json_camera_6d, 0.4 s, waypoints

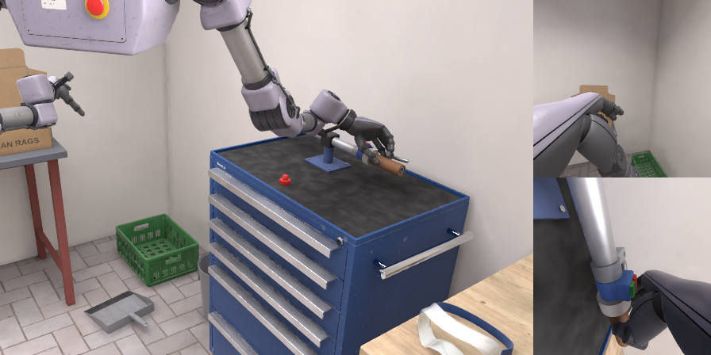R 327 -50 1509, 40 88 -26, 81 -20 56, 24, tips 13 30 124, 22 69 126, 5 69 126, -12 56 120, -31 61 109. L -571 -226 1549, 33 37 87, 59 64 -50, 96, tips 15 12 123, 26 -105 124, 5 -106 125, -16 -106 122, -40 -102 103. Base. Camera 638, 5 -91 -40
{"right": {"position": [0.327, -0.050, 1.509], "rotation": [-0.435, 0.436, 0.788, 0.806, -0.202, 0.556], "gripper": 0.024, "thumb": [0.013, 0.030, 0.124], "index": [0.022, 0.069, 0.126], "middle": [0.005, 0.069, 0.126], "ring": [-0.012, 0.056, 0.120], "little": [-0.031, 0.061, 0.109]}, "left": {"position": [-0.571, -0.226, 1.549], "rotation": [0.739, -0.674, 0.009, 0.589, 0.639, -0.495], "gripper": 0.096, "thumb": [0.015, 0.012, 0.123], "index": [0.026, -0.105, 0.124], "middle": [0.005, -0.106, 0.125], "ring": [-0.016, -0.106, 0.122], "little": [-0.040, -0.102, 0.103]}, "base": [0.000, 0.000, 0.000]}

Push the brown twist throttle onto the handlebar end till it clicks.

{"right": {"position": [0.313, -0.060, 1.526], "rotation": [-0.455, 0.411, 0.790, 0.794, -0.215, 0.569], "gripper": 0.008, "thumb": [0.022, 0.078, 0.094], "index": [0.019, 0.036, 0.112], "middle": [0.005, 0.051, 0.119], "ring": [-0.012, 0.055, 0.119], "little": [-0.031, 0.061, 0.109]}, "left": {"position": [-0.574, -0.229, 1.551], "rotation": [0.740, -0.672, 0.008, 0.588, 0.641, -0.493], "gripper": 0.096, "thumb": [0.015, 0.012, 0.123], "index": [0.026, -0.105, 0.124], "middle": [0.005, -0.106, 0.125], "ring": [-0.016, -0.106, 0.122], "little": [-0.040, -0.102, 0.103]}, "base": [0.000, 0.000, 0.001]}
